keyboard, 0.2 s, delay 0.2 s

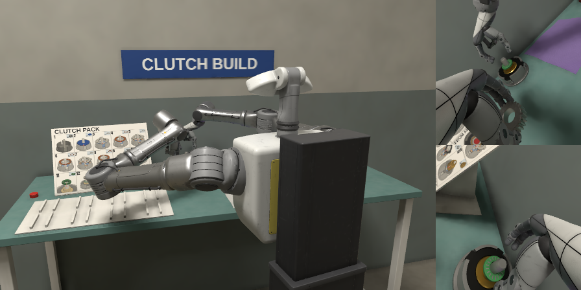R -162 442 1663, 0 100 4, -89 -2 45, 65, tips 12 10 134, 26 92 135, 7 92 136, -11 44 71. L -197 441 1430, -1 100 3, -1 3 -100, 48, tips 13 -18 134, 26 -82 135, 7 -83 135, -11 -47 60. Base. Camera 564, 0 25 97, 100 0 0

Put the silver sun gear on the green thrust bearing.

R> d32 r3 s22 e3 L> x15
